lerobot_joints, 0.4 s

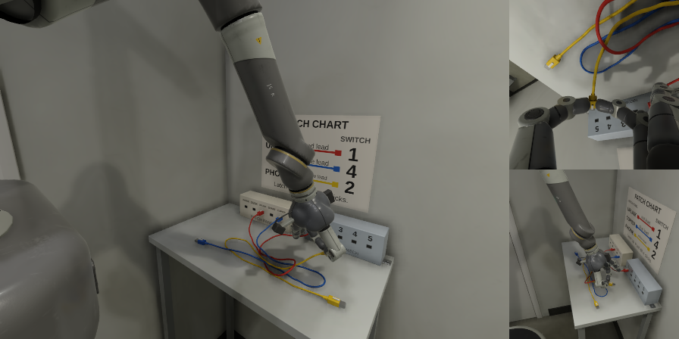R joints -18 49 -19 111 -60 1 9, 658 -38 83, 38 -20 -90, 51 86 3, 7, tips 0 -18 158, 30 107 171, 0 12 160, -30 94 177. Torso joints 913. Camera 126 -241 421, 75 62 -23, 64 -77 1
{"j1.pos": -17.7, "j2.pos": 48.9, "j3.pos": -18.5, "j4.pos": 111.2, "j5.pos": -59.8, "j6.pos": 0.6, "j7.pos": 8.6, "grip.pos": 5, "thumb_x.pos": 0.0, "thumb_y.pos": -18.3, "thumb_z.pos": 158.4, "index_x.pos": 30.3, "index_y.pos": 106.7, "index_z.pos": 171.2, "middle_x.pos": 0.0, "middle_y.pos": 12.2, "middle_z.pos": 160.5, "ring_x.pos": -30.3, "ring_y.pos": 94.4, "ring_z.pos": 176.7, "t1.pos": 912.5}

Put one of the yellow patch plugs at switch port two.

{"j1.pos": -18.5, "j2.pos": 49.6, "j3.pos": -21.6, "j4.pos": 111.1, "j5.pos": -65.9, "j6.pos": -10.1, "j7.pos": 5.4, "grip.pos": 0, "thumb_x.pos": 0.0, "thumb_y.pos": -8.3, "thumb_z.pos": 152.4, "index_x.pos": 30.3, "index_y.pos": 107.0, "index_z.pos": 170.7, "middle_x.pos": 0.0, "middle_y.pos": -3.8, "middle_z.pos": 150.5, "ring_x.pos": -30.3, "ring_y.pos": 94.3, "ring_z.pos": 176.8, "t1.pos": 911.9}
